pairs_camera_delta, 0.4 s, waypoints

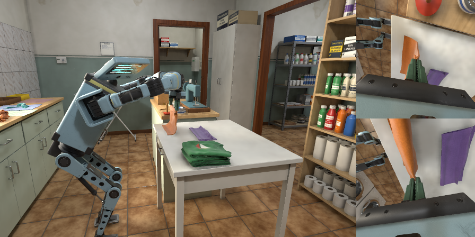R -9 -68 1419, -3 99 13, 97 0 24, 3. L -60 -124 1633, -3 99 13, 97 0 23, 3. Base. Camera 1291, 1 -97 -25

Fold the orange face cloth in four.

R: position x=+24 y=+26 z=+13 rotation rx=+0.0 ry=+0.1 rz=-0.6 grip=-1 | L: position x=+24 y=+26 z=+12 rotation rx=+0.5 ry=+0.2 rz=-0.8 grip=-3 | base forward=+0 left=+0 turn_left=+0.0
